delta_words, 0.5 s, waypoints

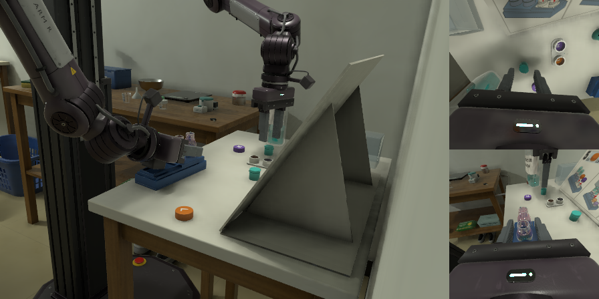R -68 241 727, 54 31 79, 83 0 -56, 44. L 127 237 858, 0 100 0, -72 0 -69, 42. Base. Camera 289, 2 31 95, 100 -5 0

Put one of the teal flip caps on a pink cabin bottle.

R right 2 down 1 away 2 tipaway 0 close 44 L right 1 down 15 near 1 ccw 39 B500500500
